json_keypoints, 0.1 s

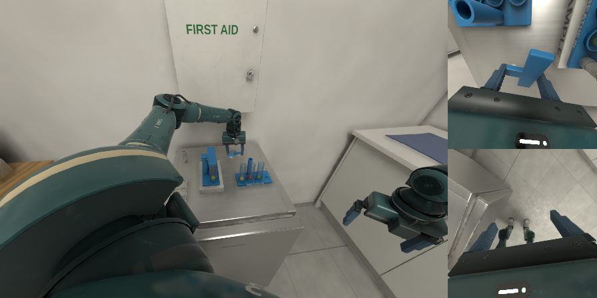R 512 -32 1005, 8 2 -100, 30 -95 1, 110. L 526 520 941, 12 -1 -99, -69 72 -9, 63. Base. Head 51 36. Camera 84 68 1412, 51 63 -58, 78 -63 0
{"right": {"points": [502.4, -34.6, 1124.9, 492.1, 29.6, 1004.9, 531.6, -94.3, 1005.7]}, "left": {"points": [511.5, 521.0, 1059.7, 497.8, 549.4, 936.7, 554.8, 489.8, 944.5]}, "base": [0.0, 0.0, 0.000], "head": [0.890, 0.620]}

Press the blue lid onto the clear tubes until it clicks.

{"right": {"points": [502.5, -34.7, 1124.9, 492.2, 29.5, 1004.9, 531.7, -94.3, 1005.7]}, "left": {"points": [516.3, 503.6, 1074.9, 488.5, 525.9, 954.5, 553.1, 490.0, 955.6]}}
